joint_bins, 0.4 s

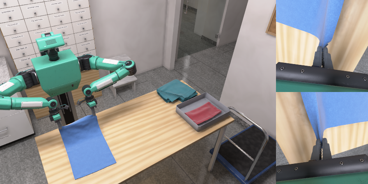R joints 112 37 -122 135 -107 66 9, 440 -143 162, 26 1 -97, 97 0 26, 4. L joints 97 38 -106 134 -109 80 8, 440 125 162, 25 1 -97, -97 0 -25, 3. Torso joints 650. Base. Camera 1702 -224 1369, -67 40 -62, 52 85 -1

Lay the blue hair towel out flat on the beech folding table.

104 122 116 137 109 123 148 3 105 124 116 136 115 124 143 0 127 128 128 128
